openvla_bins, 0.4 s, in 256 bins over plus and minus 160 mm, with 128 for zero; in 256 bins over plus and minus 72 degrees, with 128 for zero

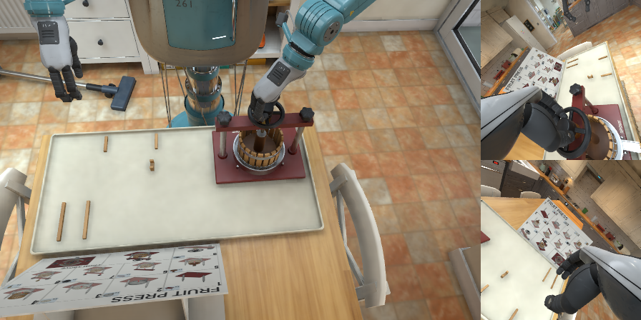R -342 -159 714, -6 48 87, 10 87 -48, 44, tips 15 17 124, 21 76 125, 4 77 125. L 58 -119 787, -2 41 91, 70 -64 31, 20, tips 16 -25 124, 21 -61 125, 3 -60 124. Base. Camera 860, 6 -48 -88

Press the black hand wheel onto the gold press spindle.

128 128 128 128 128 128 118 128 128 128 128 128 128 128 128 128 129 120 114 128 128 128 15 128 128 128 128 128 128 128 128 128 128 128 128
